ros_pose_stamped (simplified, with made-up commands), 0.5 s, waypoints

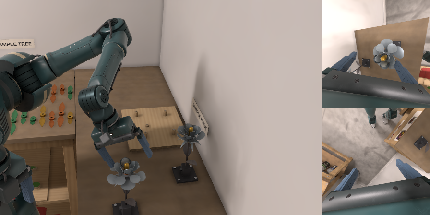R 387 -154 1242, 0 0 -100, 0 100 0, 110. L 440 210 1141, 42 18 -89, -83 -33 -45, 110. Base. Camera 825 -409 1800, -36 75 -55, 88 47 6
right_pose: {position: {x: 0.3866, y: -0.1537, z: 1.2416}, orientation: {x: 0.000, y: 1.000, z: 0.001, w: 0.001}}
right_gripper: {position: 0.1100}
left_pose: {position: {x: 0.4397, y: 0.2097, z: 1.1406}, orientation: {x: -0.806, y: 0.544, z: -0.128, w: 0.195}}
left_gripper: {position: 0.1100}
base: {forward: 0.0000, left: 0.0000, turn_left: 0.000}

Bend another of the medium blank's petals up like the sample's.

right_pose: {position: {x: 0.3873, y: -0.1530, z: 1.2413}, orientation: {x: 0.000, y: 1.000, z: 0.000, w: 0.000}}
left_pose: {position: {x: 0.4326, y: 0.2034, z: 1.1331}, orientation: {x: -0.892, y: 0.382, z: -0.091, w: 0.223}}
